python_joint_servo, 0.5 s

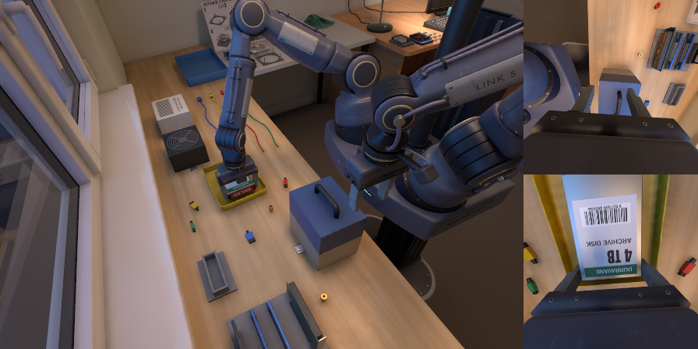R joints 12 54 11 101 -56 37 -48, 467 -206 34, 0 -3 -100, -100 -3 0, 100. L joints -5 0 17 130 -22 59 -56, 284 164 277, 0 0 -100, 100 0 0, 60. Torso joints 551. Base. Camera 603 446 751, -22 -67 -71, -91 40 -9
right.servo_j([0.206, 0.941, 0.187, 1.763, -0.984, 0.653, -0.841])
right.gripper.move(0.100)
left.servo_j([-0.080, 0.002, 0.303, 2.272, -0.380, 1.033, -0.969])
left.gripper.move(0.060)
torso.move(0.551)
base.move(0.000, 0.000, 0.000)

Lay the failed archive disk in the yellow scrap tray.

right.servo_j([0.226, 0.977, 0.185, 1.752, -0.988, 0.613, -0.851])
right.gripper.move(0.091)
left.servo_j([-0.079, 0.000, 0.301, 2.272, -0.383, 1.038, -0.971])
